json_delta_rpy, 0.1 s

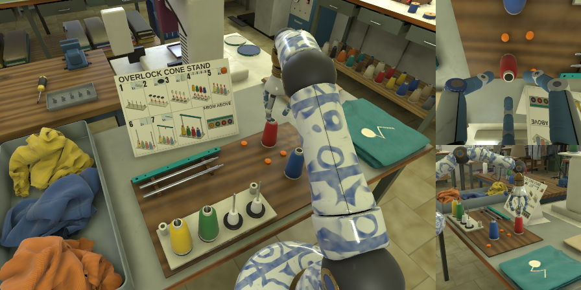R 598 -262 162, 0 0 -100, 51 86 0, 58, tips 0 -37 146, 32 18 147, -32 19 147. Base. Camera 28 261 732, 63 -33 -70, -47 -88 -1

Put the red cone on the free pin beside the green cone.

{"arm": {"position": {"x": -0.3, "y": 0.2, "z": -5.2}}}
